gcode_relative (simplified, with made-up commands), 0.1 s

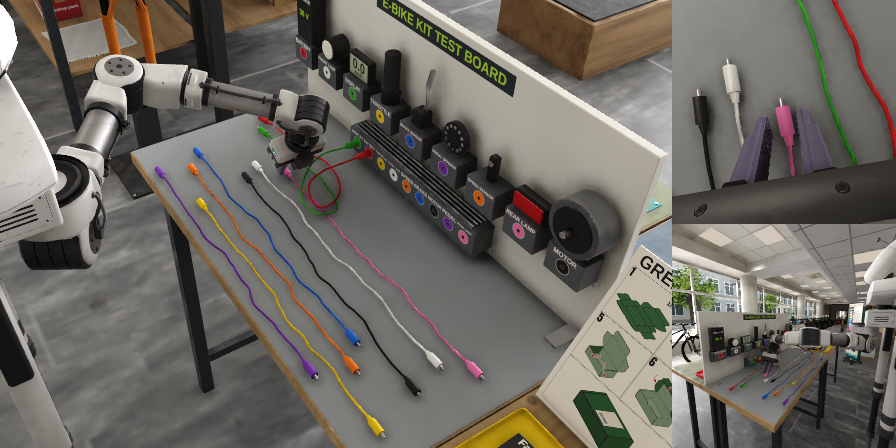R 758 219 28, 0 50 -87, 100 -1 0, 25. Base. Camera 141 -952 1036, 40 63 -67, 84 -54 0

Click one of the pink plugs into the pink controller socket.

G91 G1 X0.1 Y-0.2 Z-3.1
